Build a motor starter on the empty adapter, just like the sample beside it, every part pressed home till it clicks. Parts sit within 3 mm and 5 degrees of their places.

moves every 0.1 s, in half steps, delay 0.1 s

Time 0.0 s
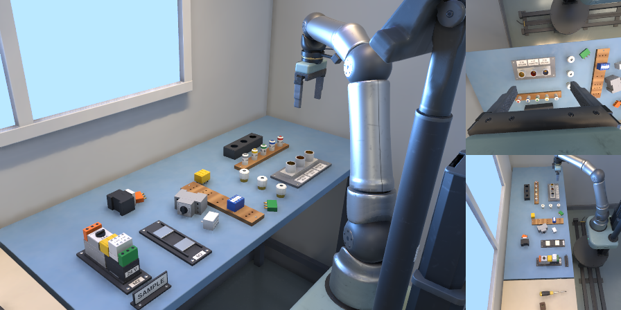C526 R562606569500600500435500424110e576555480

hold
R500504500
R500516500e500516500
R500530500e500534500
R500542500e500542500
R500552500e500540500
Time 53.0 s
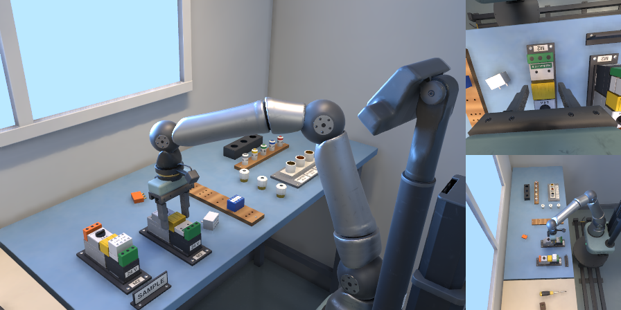C526 R467657476507600494435500424061e552584470

R500474500
R498450501
R498430501
R498426501
R498436501
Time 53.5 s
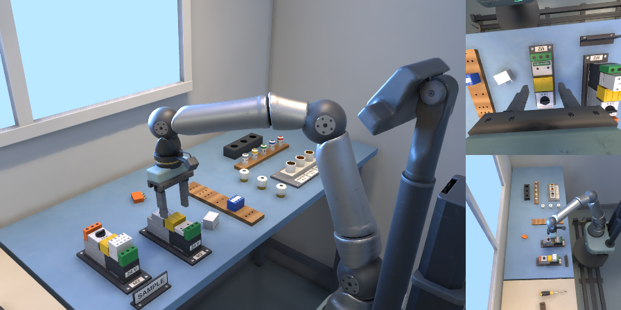C526 R467645477507600494435500424061e553583468

R500456500
R500474500
R500488500
hold
hold
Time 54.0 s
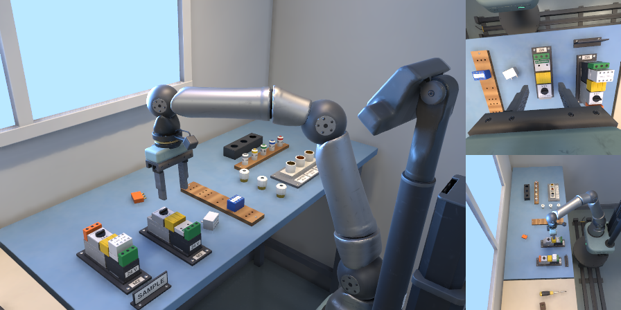C526 R467636477507600494435500424061e552583468

hold
hold
R500494500e499496507
R500482500e499484507
R500470500e499470503
R499462498e498462501
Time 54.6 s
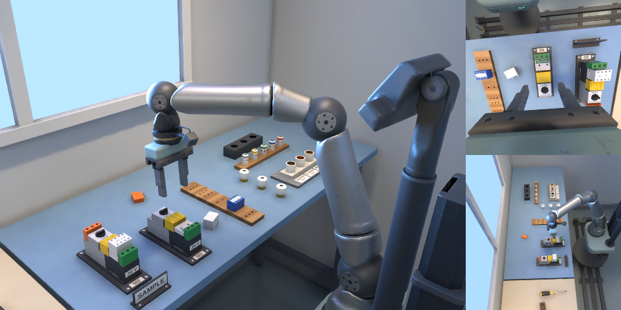C526 R467632477507600494435500424061e553580469

R500452500e498460501
R501450502e498460501
R500456500e499460498
R500460500e497460499
R500464500e500460500
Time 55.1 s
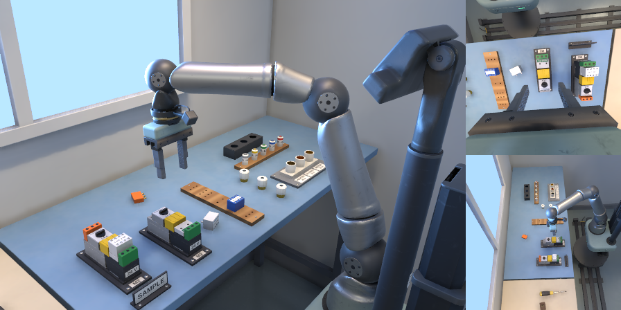C526 R467619477507600494435500424061e552569469

R500462500e500460500
R500460500e500460500
R500460500e500460500
R500460500e498460501
R500462500e500460500
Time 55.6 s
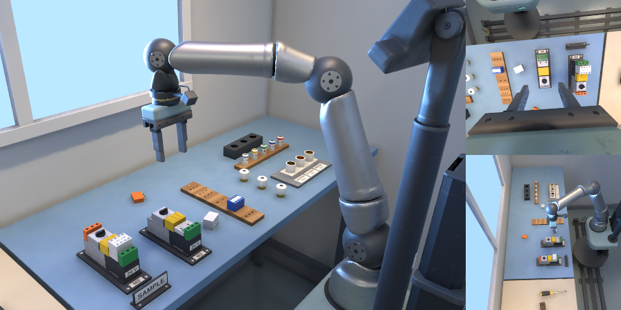C526 R467608477507600494435500424061e552558469

R500462500e500460500
R500462500e500460500
R500462500e500460500
R500460500e500460500
R500464500e500460500
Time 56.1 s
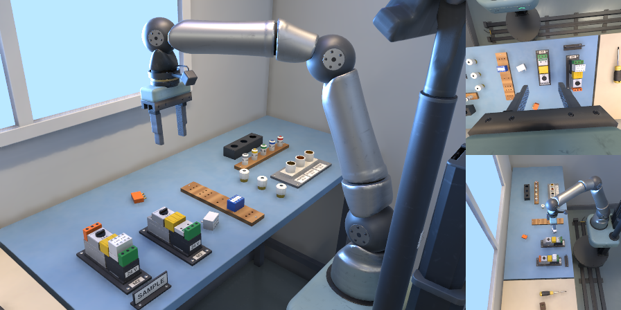C526 R467597477507600494435500424061e552547469

R500474500e500460500
R500486500e500476500
hold
hold
hold
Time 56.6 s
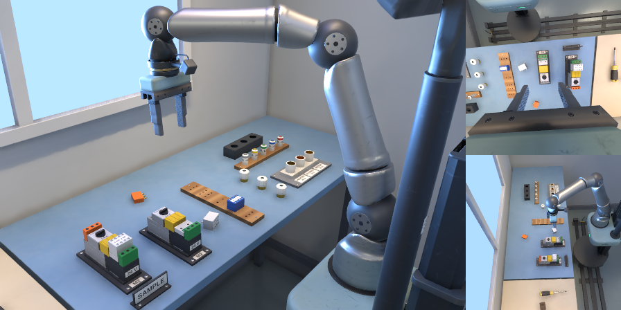C526 R467594477507600494435500424061e552541469

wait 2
B500503500
B500510500
B500522500
B500534500
B500544500
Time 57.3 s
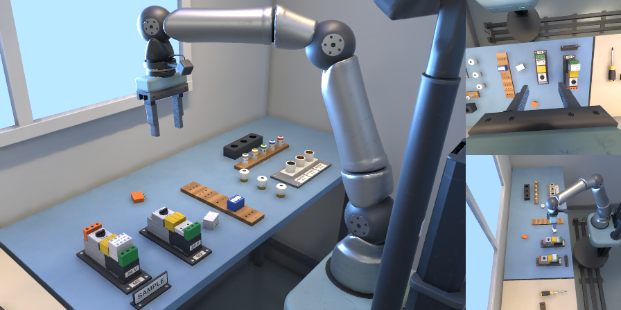C526 R463593472507600494435500424061e547541462

B500552500
B500557500
B500561500
B500563500
B500564500
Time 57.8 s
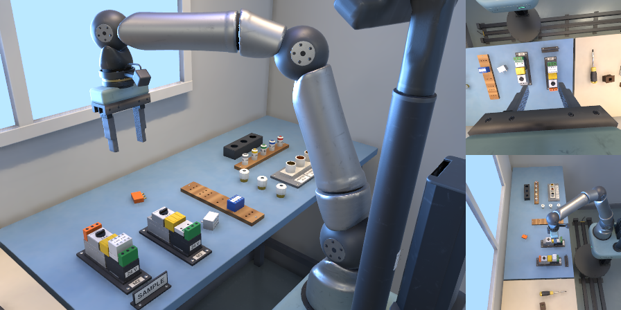C526 R443593448507600494435500424061e526541438

B500562500
B500557500
B500550500
B500542500
B500532500
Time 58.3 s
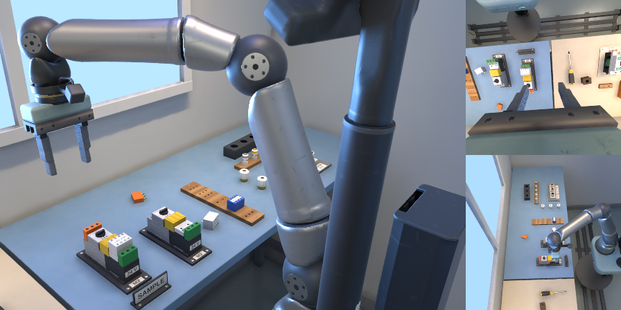C526 R422594424507600494435500424061e506541415

B500521500
B500510500
hold
hold
hold
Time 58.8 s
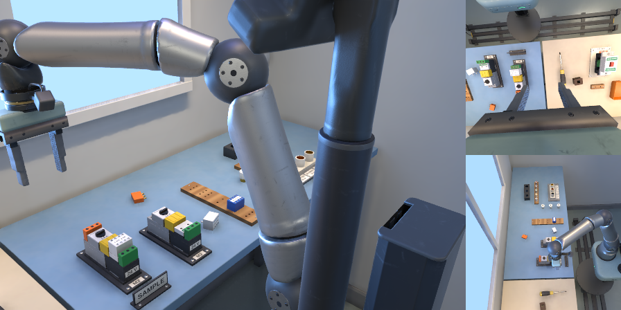C526 R417593418507600494435500424061e503541411

hold
R500500509500504500500
R503502521502512499500
R505514543503522498500
R507526558505528497500
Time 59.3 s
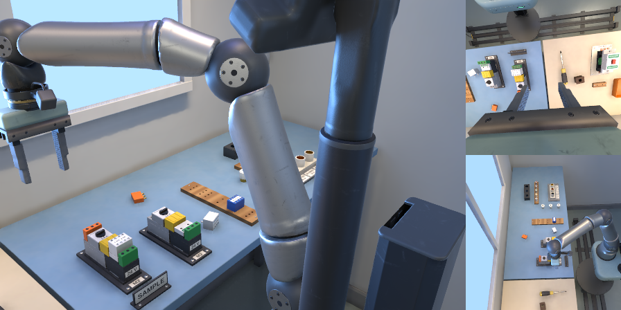C526 R417594422507600495431501428061e503542412

R508534569505534497500
R510538572505536497500
R509542573505536497500
R509544573505536497500
R509544573505538497500
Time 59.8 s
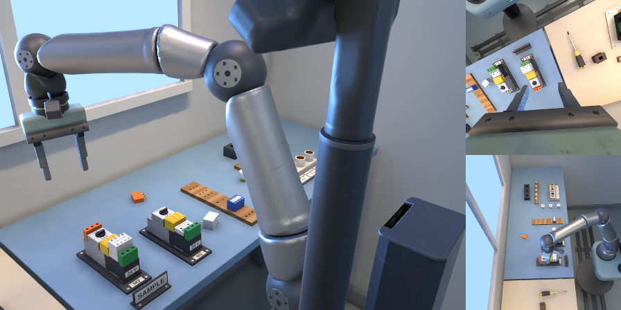C526 R420604441508600497411506455061e501544417

R510542572505538497500
R509544573508536498500
R510544575508536498500
R509546573506536499500
R510546575506536499500
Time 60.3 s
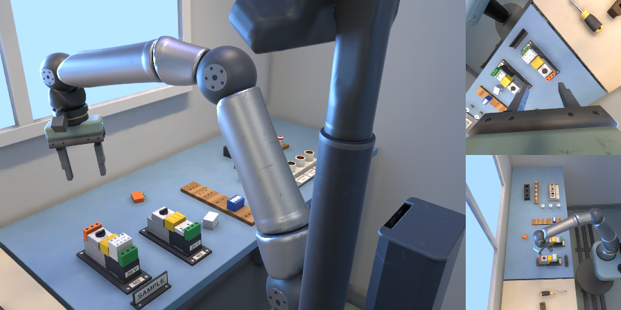C526 R422617461510599499401510489061e497548425

R510546572508536498500
R509546573508538498500
R509546573506538499500e485528538
R509548573507536501500e486530540
R509548573509536500500
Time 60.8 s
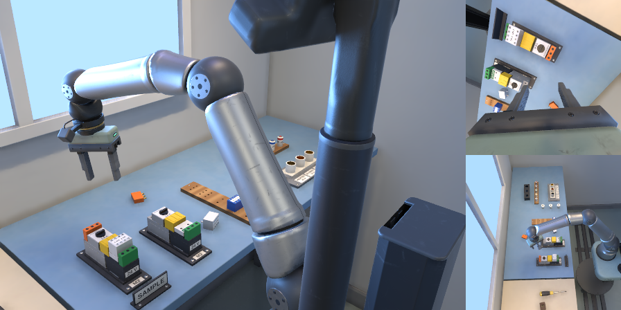C526 R425630482512599501404511526061e493555434

R510548572508536498500
R509548573507536501500
R510550575507536501500
R510550572509536500500
R509550573509536500500
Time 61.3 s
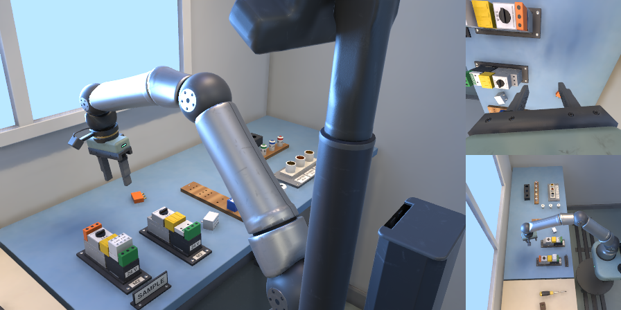C526 R428643502514599503419509558061e487566444

R509550573509536500500
R510554572507536501500
R509554570508536502500
R508552569510534501500
R507546558507528501500
